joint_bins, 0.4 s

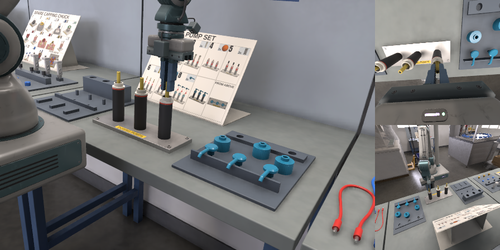R joints 22 14 0 126 0 41 -22, 411 -144 148, -1 1 -100, -1 -100 -1, 9. Torso joints 562. Base. Camera -199 -610 339, 78 51 -36, 57 -82 8

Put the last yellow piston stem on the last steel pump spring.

128 131 128 129 128 124 128 14 128 128 128 128
